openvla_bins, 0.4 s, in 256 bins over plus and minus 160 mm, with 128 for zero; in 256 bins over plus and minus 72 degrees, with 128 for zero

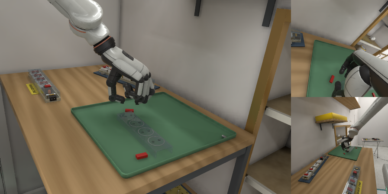R -51 24 785, -9 91 40, 100 8 3, 15, tips 24 41 155, 24 92 157, 9 62 105, -14 57 94, -31 55 85. Camera 365, 8 -92 -38

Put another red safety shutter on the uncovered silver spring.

128 130 128 128 128 128 28 128 128 128 128 128 128 128 128 128 128 128 128 128 128 128
